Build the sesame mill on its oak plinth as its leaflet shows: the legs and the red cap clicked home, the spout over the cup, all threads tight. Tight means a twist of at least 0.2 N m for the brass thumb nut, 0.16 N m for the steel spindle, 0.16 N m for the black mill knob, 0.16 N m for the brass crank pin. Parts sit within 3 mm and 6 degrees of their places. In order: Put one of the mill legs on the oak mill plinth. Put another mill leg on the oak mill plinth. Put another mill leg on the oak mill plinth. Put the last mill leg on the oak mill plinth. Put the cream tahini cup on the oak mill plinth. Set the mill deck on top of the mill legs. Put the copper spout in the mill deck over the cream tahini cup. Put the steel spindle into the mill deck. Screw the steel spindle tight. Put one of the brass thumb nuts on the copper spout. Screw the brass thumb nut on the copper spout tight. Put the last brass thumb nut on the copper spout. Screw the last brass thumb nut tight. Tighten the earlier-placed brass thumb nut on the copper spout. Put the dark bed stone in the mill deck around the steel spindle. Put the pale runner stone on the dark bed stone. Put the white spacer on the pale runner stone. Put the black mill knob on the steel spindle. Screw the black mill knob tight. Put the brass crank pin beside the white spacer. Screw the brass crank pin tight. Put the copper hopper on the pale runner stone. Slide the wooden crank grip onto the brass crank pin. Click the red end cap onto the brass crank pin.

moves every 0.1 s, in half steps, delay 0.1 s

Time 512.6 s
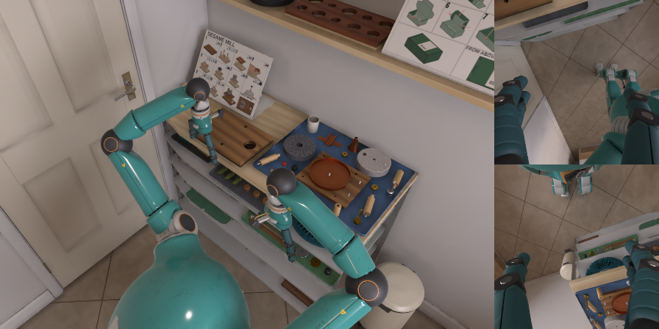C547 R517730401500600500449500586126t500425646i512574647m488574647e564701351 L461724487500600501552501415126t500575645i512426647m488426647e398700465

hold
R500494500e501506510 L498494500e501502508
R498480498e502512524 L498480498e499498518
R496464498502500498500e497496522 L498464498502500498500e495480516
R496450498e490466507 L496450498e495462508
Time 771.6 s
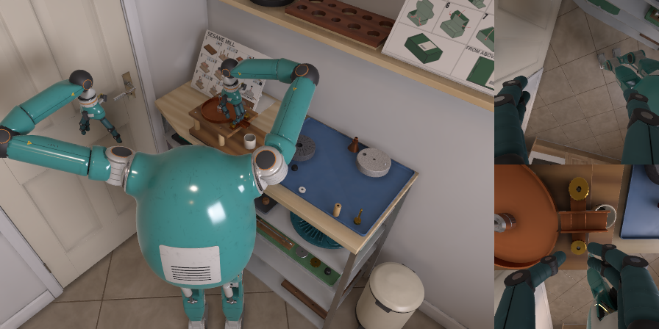C547 R481752559500600500577500437029t500477646i512522647m488522647e545679523 L362737516500600500593500464126t500575645i512426647m488426647e322687454

R500518500
R500526500
R500530500
R500526500
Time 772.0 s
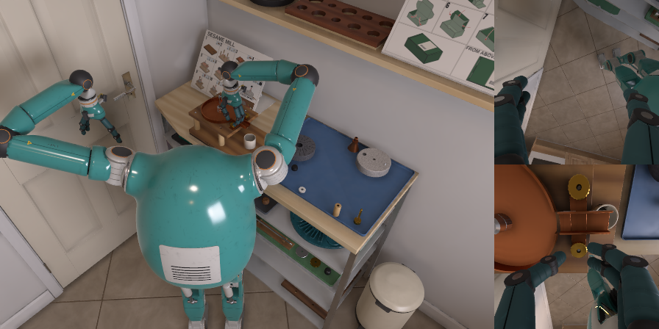C547 R481756559500600500577500437029t500477646i512522647m488522647e545681523 L362737516500600500593500464126t500575645i512426647m488426647e322687454

R500518500
R500510498
hold
R500500500
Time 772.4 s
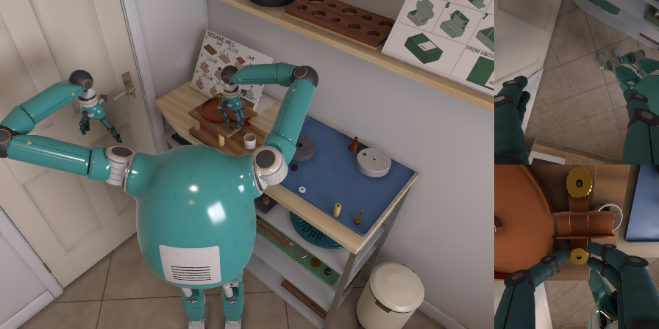C547 R481760559500600500577500437029t500477646i512522647m488522647e545683524 L362737516500600500593500464126t500575645i512426647m488426647e322687454

hold
Rt500504500i500496500m500496500
Rt500505500i500495500m500495500
Rt500505500i500495500
Rt500505500i500495500m500495500
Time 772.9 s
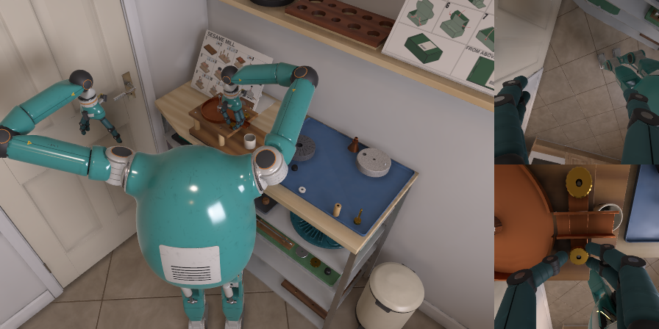C547 R481760559500600500577500437022t500480646i512519647m488520647e545683524 L362737516500600500593500464126t500575645i512426647m488426647e322687454

Rt500505500i500499500m500500499
Rt500501500i500499500m500499500
Rt500511495i500491496m500491496
Rt500521489i500482492m500482493
R500500500500502500500t500528485i500476490m500476490
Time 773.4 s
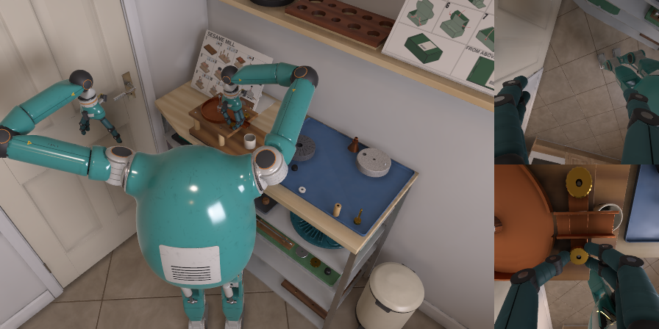C547 R481760559500600500577500437017t500484645i512518647m488518646e545683524 L362737516500600500593500464126t500575645i512426647m488426647e322687454

R500500500500514500500m500478491
R502500500500526500500t500526486
R502498500500532500500
R502500502500534500500e496488496
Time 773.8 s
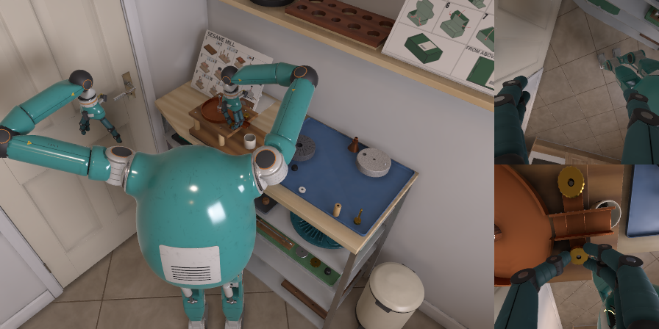C547 R481760559500600500569500428015t500484645i512517646m488516646e545682524 L362737516500600500593500464126t500575645i512426647m488426647e322687454

R502500502500534500500
R502498500500532500500
R500500500500524500500
R498500498500516500500
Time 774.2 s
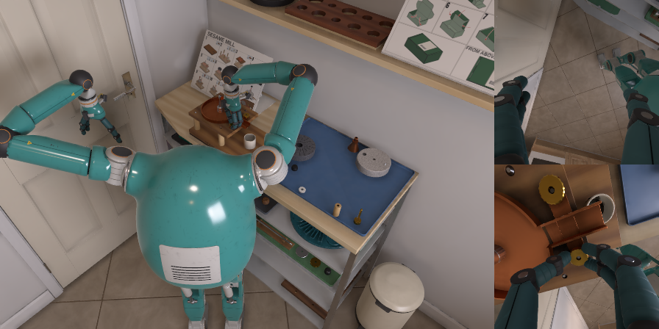C547 R482760560501600500550500413014t500484645i512515646m488517646e544681524 L362737516500600500593500464126t500575645i512426647m488426647e322687454

R498500498500512500500i500481492m500478491
R498500498500512500500
R498500498500512500500
R498500498500510500500
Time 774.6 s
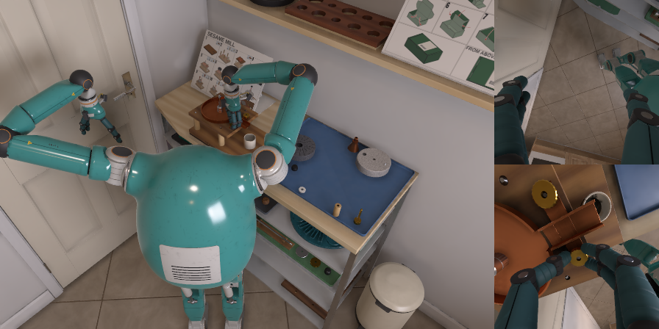C547 R482760560501600500542500409014t500485645i512514646m488517646e544680524 L362737517500600500593500464126t500575645i512426647m488426647e322687454

R498500498500510500500
R498500498500512502500
R498500498500512502500
R498500498500512500500i500483492m500477490
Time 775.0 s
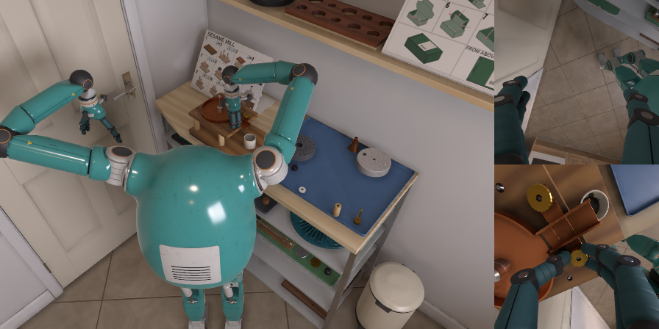C547 R482760560500600500535500406014t500484645i512514646m488517646e544680523 L362737517500600500593500464126t500575645i512426647m488426647e322687454

R496500498500512500500
R496500498500512500500
R496500498500512500500
R496500498500512500500
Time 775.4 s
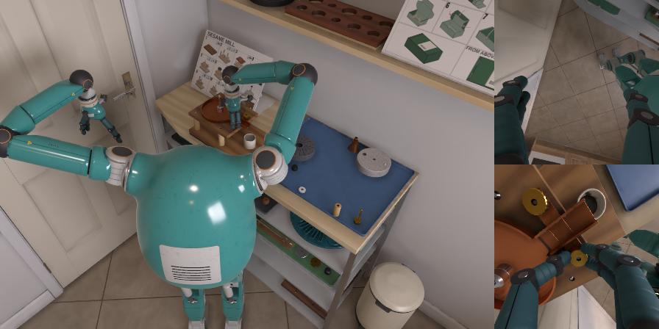C547 R482760560501600500527500404014t500484645i512514646m488518646e544679523 L362737516500600500593500464126t500575645i512426647m488426647e322687454

R496500498500512500500
R496500498500512500500
R496500498500512500500
R496500498500512502500
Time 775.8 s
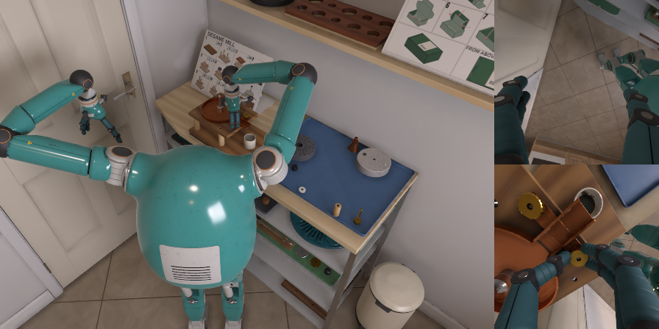C547 R482760560501600500519500402014t500484645i512513646m488518646e543679523 L362737516500600500593500464126t500575645i512426647m488426647e322687454

R496500498500512502500
R496500498500512500500
R496500498500512500500
R496500498500512500500
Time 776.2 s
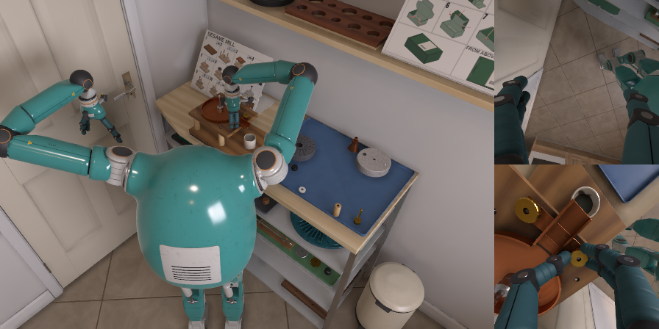C547 R482760560500600500512500401014t500484645i512513646m488518646e543679523 L362737516500600500593500464126t500575645i512426647m488426647e322687454

R498500500500496500500
hold
Ri500484493m500475489
hold
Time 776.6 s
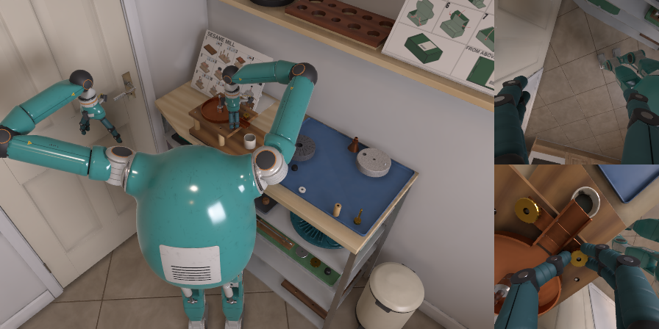C547 R483760560500600500513500401014t500484645i512513646m488518646e544679523 L362737516500600500593500464126t500575645i512426647m488426647e322687454

hold
R498498500t500515493i500491496m500486495
Rt500501500i500499500m500498500
R498494500t500499500i500501500m500501500
R498490500t500498500i500502500m500502500
R498482500t500497499i500503499m500503499
R500474500500498500500t500497499i500503499m500503499
R504462504500488500500t500497500i500503500m500502500
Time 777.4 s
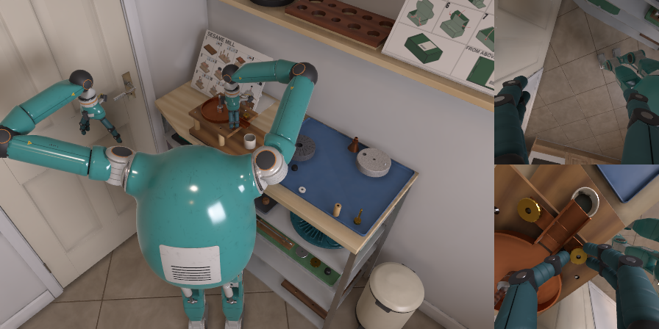C547 R482758560500600500512500401020t500482645i512517646m488521647e544678523 L362737516500600500593500464126t500575645i512426647m488426647e322687454

R509456509500474500500t500497501i500504501
R513466517500454500500
R519482523500436500500t500498500i500503500
R524490527500424500500t500498500i500502500
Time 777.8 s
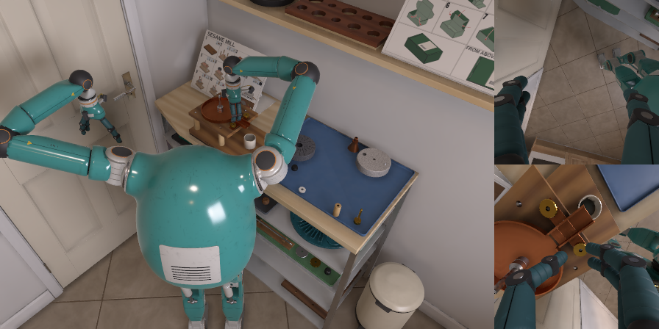C547 R484750562500600500531500405026t500478645i512520646m488523647e545677521 L362737516500600500593500464126t500575645i512426647m488426647e322687454

R524494527500422500500e510514503
R524498527500420500500
R524500527500420500500
R524502527502420500500
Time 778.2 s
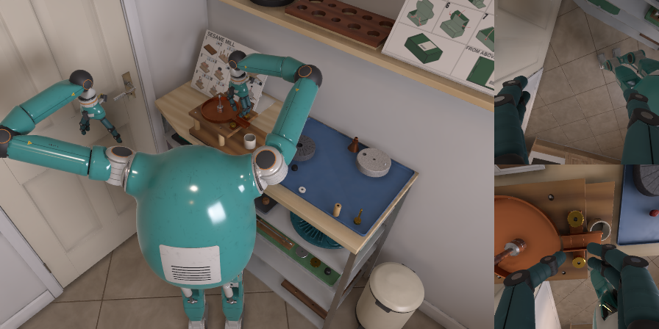C547 R489749567500600500578500437029t500477645i512522646m488523647e548681522 L362737516500600500593500464126t500575645i512426647m488426647e322687454

R524504527502422500500
R522510525500428500500
R517514521500438498500
R511516513500458500500
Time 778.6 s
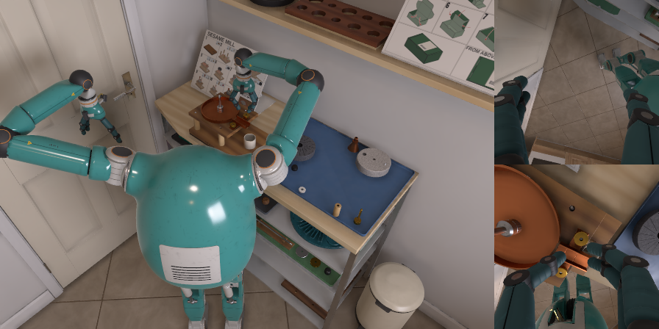C547 R494750573500600500599500489029t500476645i512522646m488523647e550686523 L362737516500600500593500464126t500575645i512426647m488426647e322687453

R506516506500476500500
R502510502
hold
hold
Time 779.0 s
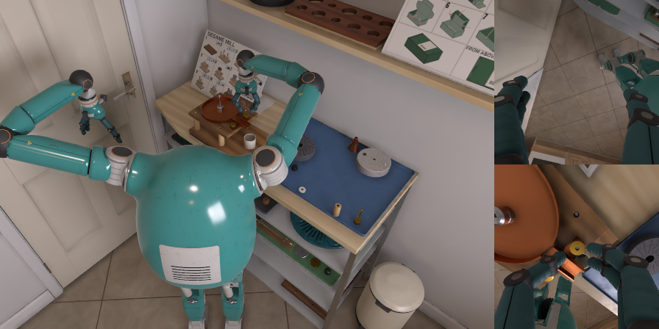C547 R495753575500600500599500510029t500476645i512522646m488523647e551689524 L362737516500600500593500464126t500575645i512426647m488426647e322687454

R500500500
R500502500
R500508500
R500516500e500500500
R500526500
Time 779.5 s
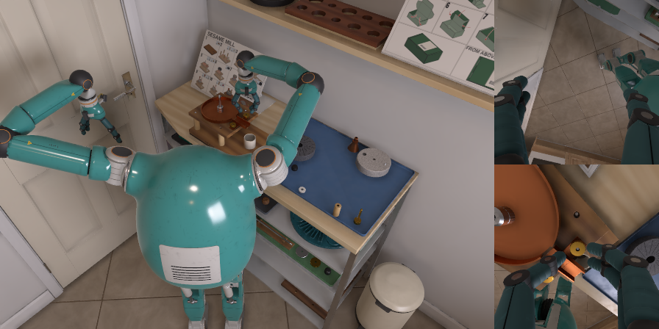C547 R495754575500600500600500510029t500476645i512522646m488523647e551689524 L362737516500600500593500464126t500575645i512426647m488426647e322687454

R500532500
R500528500
R500518500
R500508500
